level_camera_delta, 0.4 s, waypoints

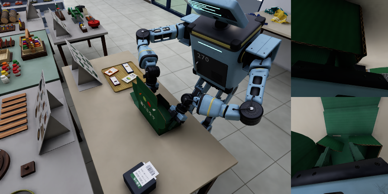R 14 805 853, -13 98 -12, 75 18 64, 56. L 136 848 657, -51 81 -28, 49 0 -87, 19. Base. Camera 888, 0 68 74, 100 1 0

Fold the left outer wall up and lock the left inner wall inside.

R500510500501500499501 L502516496493500494493 B500500500
